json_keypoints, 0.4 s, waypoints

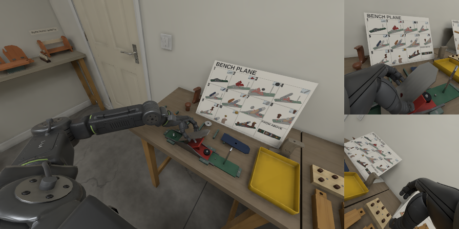R 431 -399 1041, 41 9 -91, 89 19 42, 52, tips 11 7 104, 18 72 105, 3 72 105, -8 31 50, -17 32 45. L 486 133 937, -9 -66 -74, -99 15 -1, 45, tips 13 -10 105, 20 -67 105, 6 -67 105, -8 -36 47, -18 -35 43. Base. Camera 126 39 1375, 66 35 -67, 47 -88 0
{"right": {"points": [382.0, -409.7, 1150.3, 399.3, -405.8, 1026.3, 463.4, -392.4, 1056.6], "thumb": [10.5, 7.2, 104.2], "index": [17.7, 72.1, 105.1], "middle": [3.4, 71.9, 105.3], "ring": [-8.1, 31.2, 50.1], "little": [-17.3, 31.6, 45.3]}, "left": {"points": [497.2, 212.2, 1025.8, 453.8, 137.7, 936.2, 517.7, 127.9, 936.8], "thumb": [12.7, -9.9, 104.6], "index": [19.5, -67.3, 105.0], "middle": [5.7, -67.2, 105.3], "ring": [-8.3, -36.3, 46.9], "little": [-17.9, -34.6, 42.9]}, "base": [0.0, 0.0, 0.000]}

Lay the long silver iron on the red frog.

{"right": {"points": [382.1, -409.9, 1150.2, 399.6, -405.9, 1026.3, 463.3, -392.5, 1056.4], "thumb": [10.8, 7.4, 104.1], "ring": [-8.3, 31.2, 49.7], "little": [-16.1, 31.5, 45.6]}, "left": {"points": [496.3, 204.1, 1018.1, 460.2, 128.4, 928.7, 509.7, 120.8, 929.2], "thumb": [15.0, -32.0, 100.5], "index": [18.7, -56.3, 103.5], "middle": [4.6, -55.2, 102.4], "ring": [-8.4, -36.6, 46.8], "little": [-17.4, -33.8, 43.6]}, "base": [0.0, -0.3, 0.000]}
